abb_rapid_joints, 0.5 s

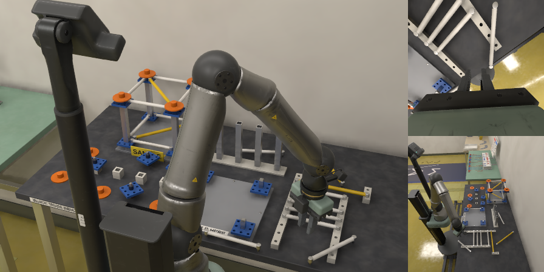R joints 17 15 -33 130 19 40 -28, 303 -259 107, 5 5 -100, -59 -81 -7, 24. Torso joints 530. Base. Camera -717 -370 1032, 78 31 -54, 35 -93 -2
MoveAbsJ [16.7,15.0,-33.4,129.7,19.3,39.8,-28.2], vmax, fine, tool0;
g_MoveTo 23.7;
Set_torso [529.7];
Set_base [0.0,0.0,0.0];

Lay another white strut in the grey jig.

MoveAbsJ [23.7,22.3,-34.3,125.2,25.5,40.2,-36.7], vmax, fine, tool0;
Set_torso [530.6];
